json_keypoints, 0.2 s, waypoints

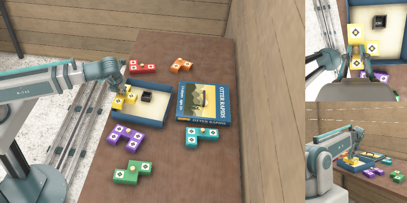R 550 256 119, 4 40 -92, 99 -11 0, 18. Camera 848 -715 1072, -11 69 -71, 99 16 1
{"arm": {"points": [544.9, 208.1, 228.9, 530.8, 257.9, 118.9, 568.9, 253.9, 118.9]}}

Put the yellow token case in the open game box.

{"arm": {"points": [544.2, 204.2, 225.6, 538.9, 252.1, 115.2, 558.8, 250.2, 115.3]}}
